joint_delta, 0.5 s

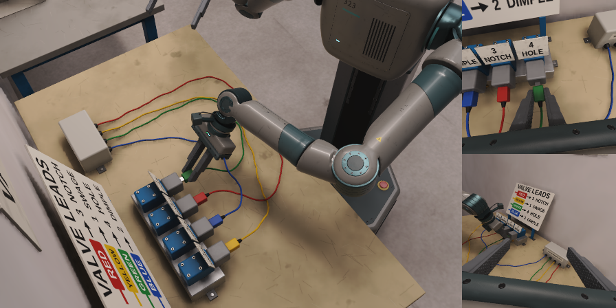R joints -24 31 82 144 -82 80 -16, 337 -490 1125, 93 23 -28, 26 -96 8, 128. L joints 75 -5 -92 92 -140 82 78, 615 -222 901, 54 -21 -81, -36 -93 0, 23. Torso joints 718. Camera 1082 282 2044, -43 -33 -84, -59 80 -1

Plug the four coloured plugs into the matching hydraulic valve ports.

R501501495497496499499500 L501489503450500470473477
